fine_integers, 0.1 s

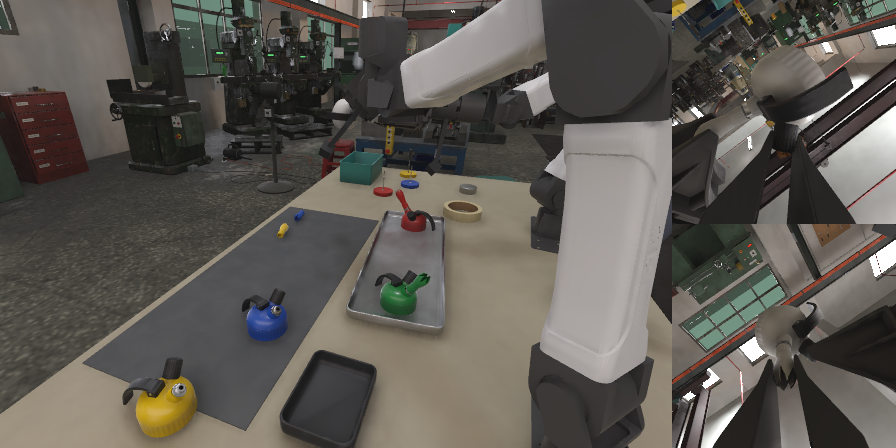R 427 -119 255, 93 35 9, -36 88 32, 17. L 470 -75 292, 39 -92 -2, 65 26 72, 18. Camera 178 583 363, 41 -81 -43, -89 -46 1
42750,-11895,25475,-205,15105,5562,1715,46996,-7545,29241,13276,8822,-2872,1764

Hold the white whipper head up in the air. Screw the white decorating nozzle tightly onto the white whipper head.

42494,-11871,25561,3135,15257,9058,1496,46829,-7672,29247,13321,8758,-2950,764
